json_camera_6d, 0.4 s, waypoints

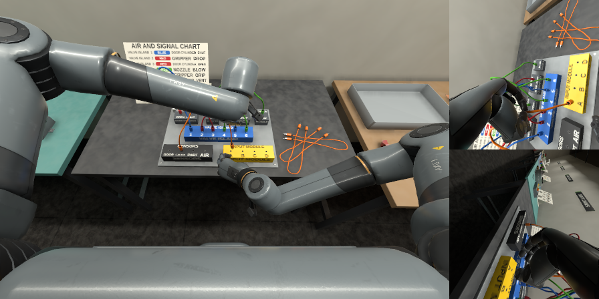R 28 61 660, 18 -18 97, -96 -27 12, 24, tips 17 27 124, 25 67 125, 6 67 125, -14 68 121. L 8 -127 593, -46 40 79, -51 62 -60, 0, tips 18 -38 108, 24 -52 109, 6 -45 63, -14 -43 56. Base. Head 0 57. Camera 714, 0 -54 -84
{"right": {"position": [0.028, 0.061, 0.660], "rotation": [-0.238, 0.945, 0.224, -0.955, -0.269, 0.122], "gripper": 0.024, "thumb": [0.017, 0.027, 0.124], "index": [0.025, 0.067, 0.125], "middle": [0.006, 0.067, 0.125], "ring": [-0.014, 0.068, 0.121]}, "left": {"position": [0.008, -0.127, 0.593], "rotation": [0.730, 0.679, 0.080, -0.506, 0.616, -0.604], "gripper": 0.000, "thumb": [0.018, -0.038, 0.108], "index": [0.024, -0.052, 0.109], "middle": [0.006, -0.045, 0.063], "ring": [-0.014, -0.043, 0.056]}, "base": [0.000, 0.000, 0.000], "head": [-0.001, 0.999]}

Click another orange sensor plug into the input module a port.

{"right": {"position": [0.036, 0.081, 0.657], "rotation": [-0.247, 0.946, 0.209, -0.955, -0.275, 0.114], "gripper": 0.024, "thumb": [0.017, 0.027, 0.124], "index": [0.025, 0.068, 0.125], "middle": [0.006, 0.066, 0.125], "ring": [-0.015, 0.068, 0.121]}, "left": {"position": [0.015, -0.086, 0.588], "rotation": [0.730, 0.679, 0.081, -0.505, 0.615, -0.606], "gripper": 0.001, "thumb": [0.018, -0.044, 0.105], "index": [0.024, -0.047, 0.106], "middle": [0.006, -0.045, 0.064], "ring": [-0.013, -0.043, 0.056]}, "base": [0.000, 0.000, 0.001], "head": [0.000, 0.999]}
